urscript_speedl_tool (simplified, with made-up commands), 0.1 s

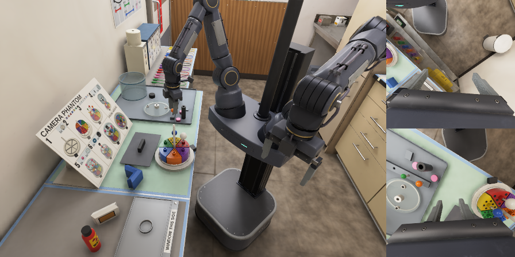R -74 619 903, 0 100 0, 47 0 -88, 40. L 262 450 399, 0 100 0, 64 0 -77, 110. Base. Camera 758, 2 63 77, 100 -4 0

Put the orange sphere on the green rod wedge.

right: speedl(in_tool([0.071, -0.228, 0.047, 0.02, -0.01, 0.56]), a=5)
right: rq_move(162)
left: speedl(in_tool([0.000, 0.000, 0.000, 0.00, 0.00, 0.00]), a=5)
left: rq_move(0)
set_base([0.000, 0.000, 0.00])
